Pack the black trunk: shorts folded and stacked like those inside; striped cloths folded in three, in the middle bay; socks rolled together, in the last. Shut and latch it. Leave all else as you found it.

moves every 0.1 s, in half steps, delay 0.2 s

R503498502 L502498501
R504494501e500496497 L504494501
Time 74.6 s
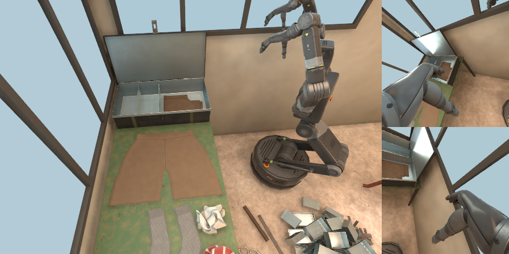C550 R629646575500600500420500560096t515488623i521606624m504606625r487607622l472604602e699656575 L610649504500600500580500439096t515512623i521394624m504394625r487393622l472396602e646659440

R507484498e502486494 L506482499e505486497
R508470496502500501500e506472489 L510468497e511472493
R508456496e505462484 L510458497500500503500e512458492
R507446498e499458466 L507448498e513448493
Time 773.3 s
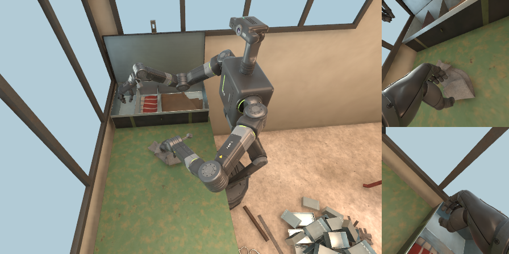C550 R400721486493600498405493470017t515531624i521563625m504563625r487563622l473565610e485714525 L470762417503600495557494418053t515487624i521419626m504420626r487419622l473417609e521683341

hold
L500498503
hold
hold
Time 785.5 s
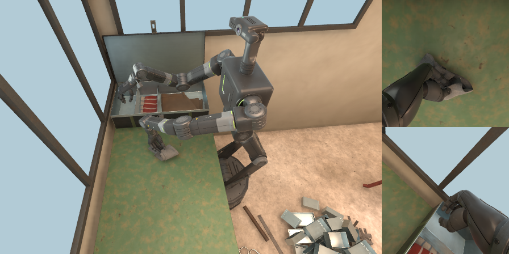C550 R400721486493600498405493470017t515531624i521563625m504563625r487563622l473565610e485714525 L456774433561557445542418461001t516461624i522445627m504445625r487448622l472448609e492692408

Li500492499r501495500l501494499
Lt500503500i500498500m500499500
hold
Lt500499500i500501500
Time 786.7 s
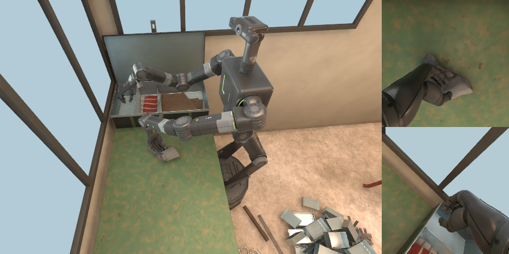C550 R400720486493600498405493470017t515531624i521563625m504563625r487563622l473565610e485714525 L455772434561557445542418461023t515472624i521434625m504434625r488434622l472432609e492693408

L490468513510500510500e498490470
L493470505510500513500e495488455
L497482500507500508500
hold
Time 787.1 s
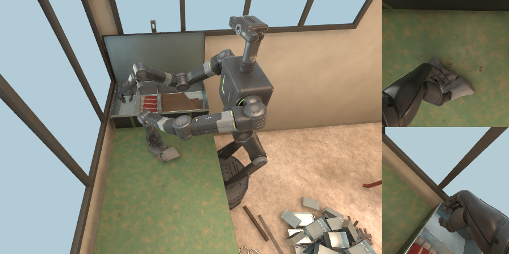C550 R400721487493600498405493470017t515531624i521563625m504563625r487563622l473565610e485714525 L452767437558562447546421458023t515472624i521434625m504434625r488434622l472432609e492692407

hold
hold
L508490493510502510500t500503500i500497500m500497500r500497500l500497500
L516478487521502522500t500509500i500491500m500491500r500491500l500491500
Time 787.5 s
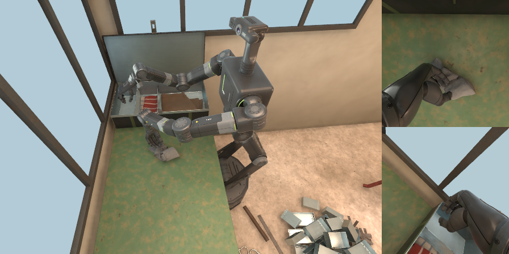C550 R400721486493600498405493470017t515531624i521563625m504563625r487563622l473565610e485714525 L452766437557564448547423457023t515472624i521434625m504434625r488434622l472432609e492691404

L519472479526502528500t500514500i500486500m500486500r500489500l500487500
L522474479527504527500r500489500l500489500
L523482480526504526500
L524486483526504526500
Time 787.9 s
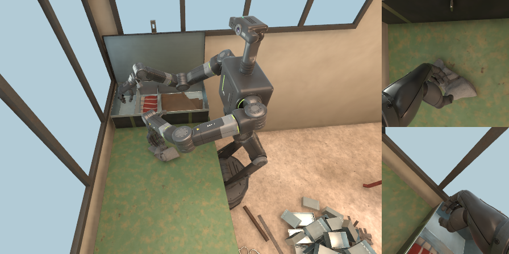C550 R400721486493600498405493470017t515531624i521563625m504563625r487563622l473565610e485714525 L454763435545578457557437447045t514483624i521423625m504423626r488424622l472420609e493688388

L525488482527502524500
L526490480527502524500
L527492476527502524500
L530494475527504524500
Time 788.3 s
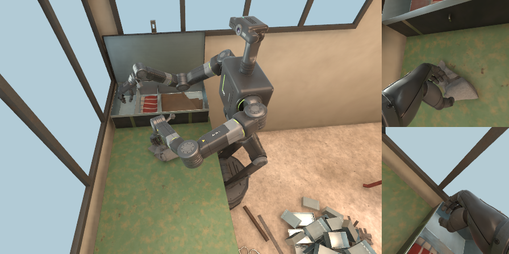C550 R400721486493600498405493470017t515531624i521563625m504563625r487563622l473565610e485714525 L457761432529591472565460436052t514487624i521420625m504420625r488419622l472417609e500687368

L531494474526504526500
L534496473526502526500e568510431
L537498473527502524500
L534498473525502523500
